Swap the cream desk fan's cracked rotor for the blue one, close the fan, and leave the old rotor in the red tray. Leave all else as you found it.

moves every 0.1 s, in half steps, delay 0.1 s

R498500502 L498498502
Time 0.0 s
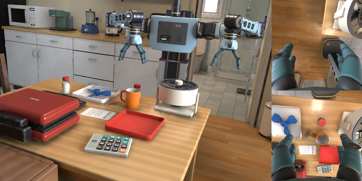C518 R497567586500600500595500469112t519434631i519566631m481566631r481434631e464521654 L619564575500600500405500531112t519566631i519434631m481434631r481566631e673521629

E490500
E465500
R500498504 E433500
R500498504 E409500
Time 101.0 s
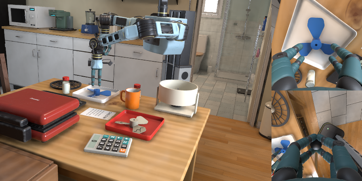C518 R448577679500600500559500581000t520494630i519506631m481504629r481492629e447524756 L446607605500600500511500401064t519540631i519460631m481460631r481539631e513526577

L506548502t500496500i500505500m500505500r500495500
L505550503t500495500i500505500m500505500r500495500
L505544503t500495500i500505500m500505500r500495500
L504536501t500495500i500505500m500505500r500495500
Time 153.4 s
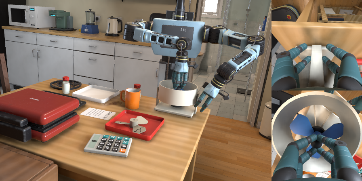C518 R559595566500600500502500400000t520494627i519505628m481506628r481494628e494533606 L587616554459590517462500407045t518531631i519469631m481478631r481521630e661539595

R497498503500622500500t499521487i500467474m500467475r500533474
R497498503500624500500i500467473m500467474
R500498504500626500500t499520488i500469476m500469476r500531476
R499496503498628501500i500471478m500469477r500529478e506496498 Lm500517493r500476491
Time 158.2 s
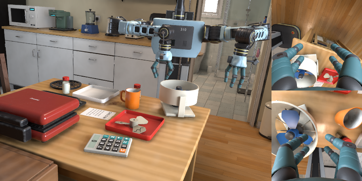C518 R537583571499600500403499524040t519472631i519528631m481528631r481472631e473527614 L619578538497600500499500400067t518542631i519459631m481458631r481542631e667520600

hold
hold
L499498503
hold
R498508501t500505500i500495500m500494500r500505500e502496499 Le496490495
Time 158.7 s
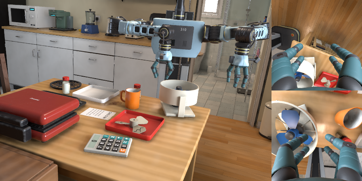C518 R537583571499600500403499524040t519472631i519528631m481528631r481472631e473527614 L620577537500600500501500400067t518542631i519459631m481458631r481542631e666520599

R498524501
R498540501t500505500m500494500r500505500
R498546501t500505500i500495500m500494500r500505500
R498542501t500505500i500495500m500494500r500505500
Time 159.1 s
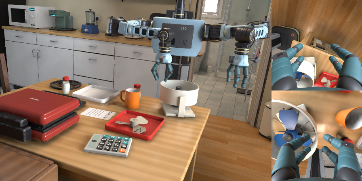C518 R536588571499600500403499524029t519478631i519523631m481521631r481478631e473528614 L620577537500600500501500400067t518542631i519459631m481458631r481542631e666519599

R499538503t500505500m500494500r500505500
R499530503t500505500i500495500m500494500r500505500
R499522503t500505500i500496500m500494500r500505500
R499514503t500505500i500496500m500494500r500505500
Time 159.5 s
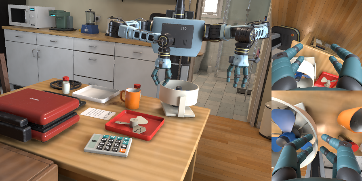C518 R536593571499600500403499524017t519484631i519518631m481514631r481483631e474531614 L620577537500600500501500400067t518542631i519459631m481458631r481542631e666519599

Rt500505500i500496500m500494500r500505500
Rt500505500i500496500m500494500r500505500
Rt500505500i500496500m500494500r500505500
Rt500505500i500496500m500495500r500505500
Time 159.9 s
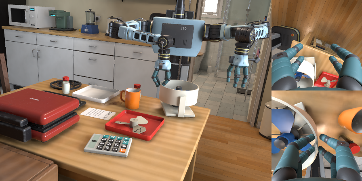C518 R536594571499600500403499524006t519490631i519513631m481508632r481489631e474532614 L620577537500600500501500400067t518542631i519459631m481458631r481542631e666519599

Rt500501500i500496500m500499499r500505500
Ri500496500r500503500
Ri500496500r500500499
R498498501i500496500
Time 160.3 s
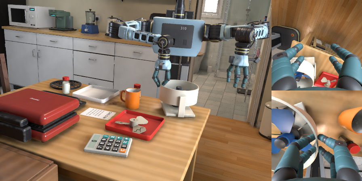C518 R537594571499600500403499524001t519491631i519508631m481508631r481491631e474532614 L620577537499600500501500400067t518542631i519459631m481458631r481542631e666519599

R497498499500496500500i500495500
R498498494500490500500t500514493i500482490m500479489r500522489
R496498489500484500500t500528482i500464472m500462471r500540471
R495498483499476498500t500536471i500455451m500454452r500548451
R494498474499470498500t500534473
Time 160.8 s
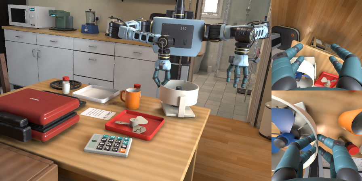C518 R536595570499600500402499518000t519494630i519506631m481505630r481493630e474532614 L620577537500600500501500400067t518542631i519459631m481458631r481542631e666519599

R496498469499464498500t500532474r500546452
R498498468500460500500
R502498467500456500500
R504498468498454501500e523494488
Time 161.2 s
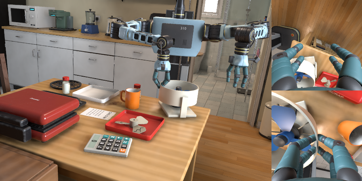C518 R535595565500600501400500500000t518495629i519507631m481504630r481493630e477532612 L620577537500600500501500400067t518542631i519459631m481458631r481542631e666519599

R504498468497454499500
R505496470497454499500
R505498470499454498500
R508498471500454500500
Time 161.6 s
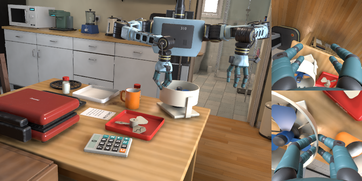C518 R537595559500600501403500476000t518495629i519507631m481504630r481492631e481532610 L620577537500600500501500400067t518542631i519459631m481458631r481542631e666519599

R510498472498454501500t500531476i500455451m500457454
R513498473497454499500
R515498472497454499500
R516498474499454498500
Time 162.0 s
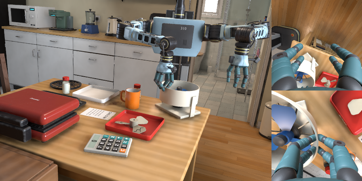C518 R538595554499600501411500454000t518495629i519507631m481504630r481492631e486532608 L620577537500600500501500400067t518542631i519459631m481458631r481542631e666519599

R518498475499454498500
R519498477499454498500
R518498480497458499500
R517498484497462499500i500455450
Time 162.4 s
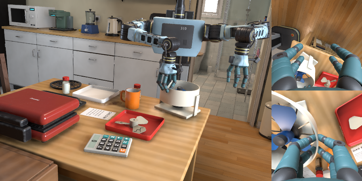C518 R542595550500600501425500434000t518495629i519507631m481504630r481492631e492533607 L620577537500600500501500400067t518542631i519459631m481458631r481542631e666519599

R514498488498468501500
R510498492500476500500
R507498495499484498500
R502498499499490498500
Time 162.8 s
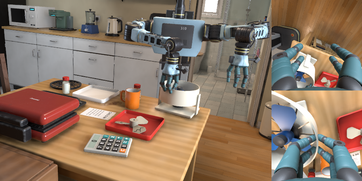C518 R544595547499600501435500424000t518495629i519507631m481504630r481492631e495533606 L620577537500600500501500400067t518542631i519459631m481458631r481542631e666519599

hold
hold
Rt500530477i500455449r500547451
hold
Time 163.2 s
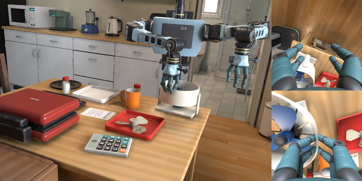C518 R544595547499600500437500422000t518495629i519507631m481504630r481493630e496533606 L620577537499600500501500400067t518542631i519459631m481458631r481542631e666519599

Rt500525483i500459462m500461466r500542464
R497496503t500511495i500481489m500482490r500519490
R497494503t500499500i500501500m500501500r500499500
R497492503t500497500i500503500m500503500r500497500
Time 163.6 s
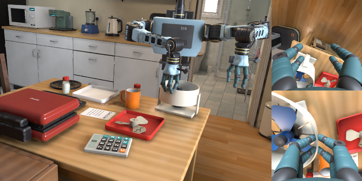C518 R544594547499600500437500422000t518494630i519508631m481506631r481491631e496533606 L620577537499600500501500400067t518542631i519459631m481458631r481542631e666519599

R497488503t500496500i500504500m500504500r500496500
R496470506t500484500i500516499m500518499r500485499e497478499
R490448508t500471501i500527500m500529500r500472499e488470503
R463430526t500469501i500531500m500533500r500470500
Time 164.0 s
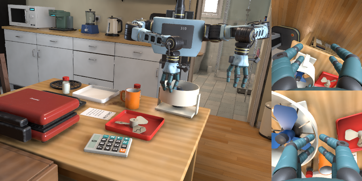C518 R544591547500600500438500422029t518477631i519522631m481521631r481477631e495531606 L620577537499600500501500400067t518542631i519459631m481458631r481542631e666519599

R431422547i500522500m500523500
R399432569
R376448583r500496500
R366468589e368486573
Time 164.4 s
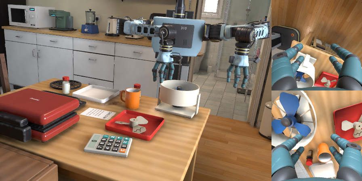C518 R531580556500600499438499421070t518457631i519543631m481543631r481457631e477526612 L620577537499600500501500400067t518542631i519459631m481458631r481542631e666519599

R363482592t500499500e370494589
R361492593e379498601
R359496594e391502609
R359498594e403506617
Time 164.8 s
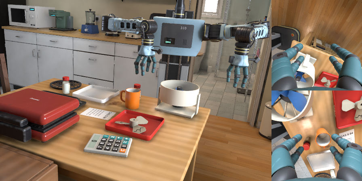C518 R509577570500600499438499422072t518456631i519544631m481544631r481456631e457525628 L620577537499600500501500400067t518542631i519459631m481458631r481542631e666518599

R360500596e415508625
R361500595e428508631
R361500595
R363500594
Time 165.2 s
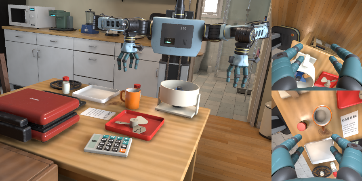C518 R486577585500600499438499422072t518456631i519544631m481544631r481456631e443526649 L620577537499600500501500400067t518542631i519459631m481458631r481542631e666519599

R361500593
R361500593
R361500593
R361500595
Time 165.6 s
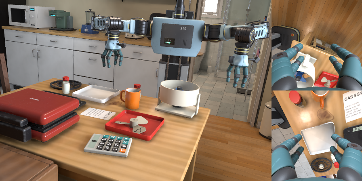C518 R464577599500600499438500422072t518456631i519544631m481544631r481456631e439529672 L620577537500600500501500400067t518542631i519459631m481458631r481542631e666519599

R361502595
R363510594
R364522591
R368542590
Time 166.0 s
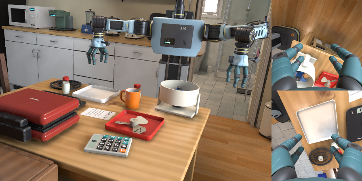C518 R442578614501600499438500421072t518456631i519544631m481544631r481456631e441531691 L620577537500600500501500400067t518542631i519459631m481458631r481542631e666519599

R371558587
R375572585e519508553 Le499500498
R377578584
R378582584
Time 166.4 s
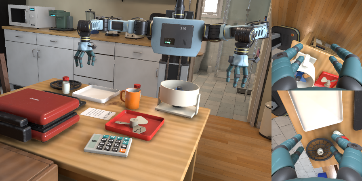C518 R421589627501600500438500422072t518456631i519544631m481544631r481456631e444531700 L620577537500600500501500400067t518542631i519459631m481458631r481542631e666519599

R380582583
R382580582
R387576578
R402566568
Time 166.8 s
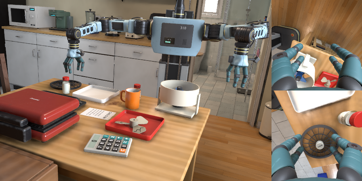C518 R402602640501600500438501422072t518456631i519544631m481544631r481456631e445531701 L620577537500600500501500400067t518542631i519459631m481458631r481542631e666519599

R422550553
R452530537
R476514521e497506493
Re499508498
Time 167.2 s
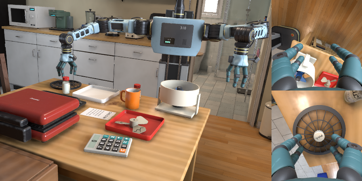C518 R392609646501600500438500422072t518456631i519544631m481544631r481456631e444532699 L620577537500600500501500400067t518542631i519459631m481458631r481542631e666519599

hold
hold
hold
R501500502
R500504500t500505500i500495500m500495500r500505500e497488493 Le499492498
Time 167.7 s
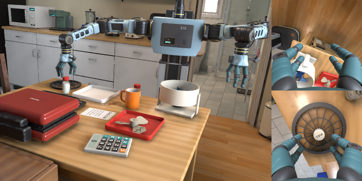C518 R392609646500600500438500422072t518456631i519544631m481544631r481456631e444533699 L620577537500600500501500400067t518542631i519459631m481458631r481542631e666519599

R499510496
R500520494t500505500i500495500m500495500
R498528490t500505500i500495500m500495500r500505500
R499534492t500505500i500495500m500495500r500505500
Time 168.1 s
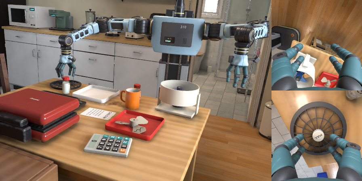C518 R391612645500600500438500422060t518462631i519539631m481539631r481461631e443531696 L620577537500600500501500400067t518542631i519459631m481458631r481542631e666518599

R500538494t500505500i500495500m500495500r500505500
R500540496t500505500i500495500m500495500r500505500
R502540499t500505500i500495500m500495500r500505500
R503532501t500505500i500495500m500495500r500505500
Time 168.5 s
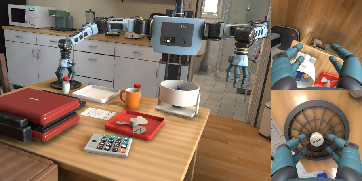C518 R391619644500600500438500422048t518468631i519533631m481533631r481467631e442531693 L620577537500600500501500400067t518542631i519459631m481458631r481542631e666518599

R501518502t500505500i500495500m500495500r500505500
Rt500505500i500495500m500495500r500505500
R501500502t500505500i500495500m500495500r500505500
Rt500505500i500495500m500495500r500505500
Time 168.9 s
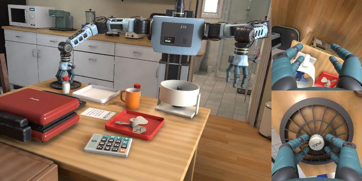C518 R391621644500600500438500422037t518474631i519528631m481527631r481472631e441532691 L620577537500600500501500400067t518542631i519459631m481458631r481542631e666518599

Rt500505500i500495500m500495500r500506500
Rt500505500i500495500m500495500r500506500
Rt500505500i500495500m500495500r500506500
Rt500505500i500495500m500495500r500506500
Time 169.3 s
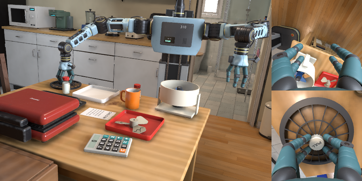C518 R391621644500600500438500422025t518481631i519522631m481522631r481479631e441532691 L620577537500600500501500400067t518542631i519459631m481458631r481542631e666518599

Rt500505500i500495500m500495500r500506500
Rt500501500i500498500m500499500r500506500
Rt500506498i500490497m500490497r500510497
R503494501t500522489i500468483m500468483r500531483
R503484501t500529484i500458473m500458473r500540472
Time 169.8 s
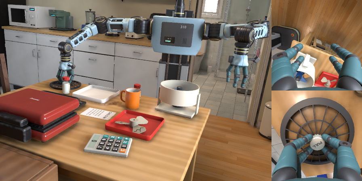C518 R391621644500600500438500422017t519485631i519518631m481518631r481484631e441532691 L620577537500600500501500400067t518542631i519459631m481458631r481542631e666518599

R503472501t500527485
R503462501t499525486m500461475r500537474
R503456501
R501454502t499526485i500459472m500459472r500539472
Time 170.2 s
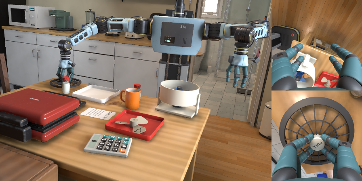C518 R391616644500600500438500422015t519486629i519517630m481517630r481486630e442531694 L620577537500600500501500400067t518542631i519459631m481458631r481542631e666518599

R503460501t499529482i500455466m500456466r500543466
R501472502t499532478i500452460m500453460r500545460
Rt499533477i500451457m500452457r500547457
Rt499533478m500452458
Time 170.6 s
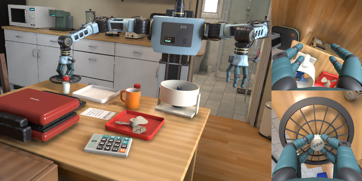C518 R391611645500600500438500422014t520487629i519517630m481517630r481486630e443531696 L620577537500600500501500400067t518542631i519459631m481458631r481542631e666518599

Rr500546458
R503498501
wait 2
R504498500
R506498500
hold
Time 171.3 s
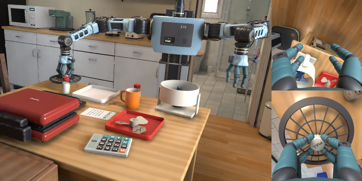C518 R391611644500600500438500422014t520487629i519517630m481516630r481486630e443531696 L620577537500600500501500400067t518542631i519459631m481458631r481542631e666518599

hold
hold
R503492501
R503470501
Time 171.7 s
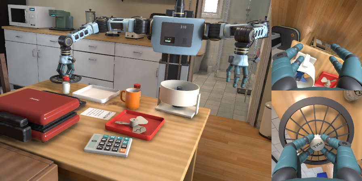C518 R392611644500600500438500422014t520487629i519517630m481516630r481486630e443531696 L620577537500600500501500400067t518542631i519459631m481458631r481542631e666518599

R503440501
R503400501e510498524
R504370500e510498524
R510352498t498532479m501452457r501546458e507502517
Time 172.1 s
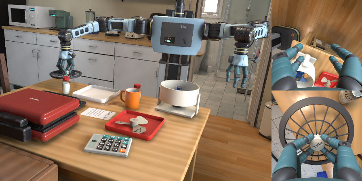C518 R392598644500600500438500422014t520487629i519517630m481516630r481486630e444530699 L620577537500600500501500400067t518542631i519459631m481458631r481542631e666518599

R523350493
R557376477
R594410460
R623448446
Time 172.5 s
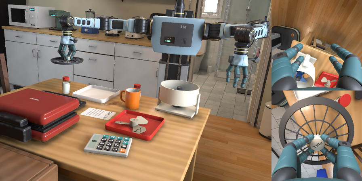C518 R399578641499600500438499422014t519487629i519517630m481516630r481486630e445530702 L620577537500600500501500400067t518542631i519459631m481458631r481542631e666518599

R639474437
R646490434
R650496433e494500485
R652500432e488504470
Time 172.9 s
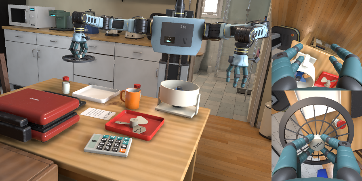C518 R421574630498600500438499422014t519487629i519517630m481516630r481486630e445530702 L620577537500600500501500400067t518542631i519459631m481458631r481542631e666518599

R652500432
R652500432i501452456m501452457r501546457
R650500433
R650500433
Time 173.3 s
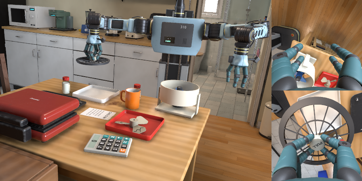C518 R444574619498600500438499422014t519487629i519517630m481516630r481486630e442529695 L620577537500600500501500400067t518542631i519459631m481458631r481542631e666518599

R652500432
R652500434
R652500434
R651498435
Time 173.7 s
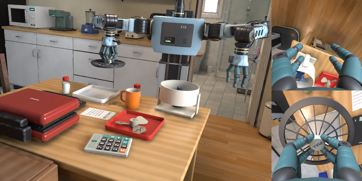C518 R468574608499600500438499422014t519487629i519517630m481516630r481486630e439527678 L620577537500600500501500400067t518542631i519459631m481458631r481542631e666518599

R651500435e512484355
R650500433t498532480i501452457m501452457r501546458e527482347
R652500432e541480345
R651500435i501452456m501452457r501546458e557482348
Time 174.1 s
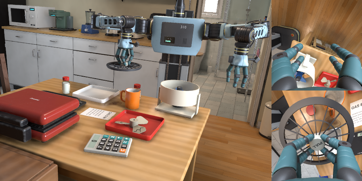C518 R492575596499600501438500422014t519487629i519517630m481516630r481486630e442525653 L620577537500600500501500400067t518542631i519459631m481458631r481542631e666518599

R652500434
R651498435
R651498435
R651500435i501452456m501452457r501546458
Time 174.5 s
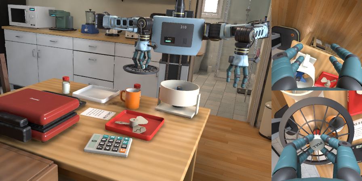C518 R516574585499600501438500422014t519487629i519517630m481516630r481486630e454523630 L620577537500600500501500400067t518542631i519459631m481458631r481542631e666518599

R651500435i501452456m501452457r501546458e622494390
R651500435i501452456m501452457r501546458e628492405
R649500436i501452456m501452457r501546458
R643500438i501452456m501452457r501546458
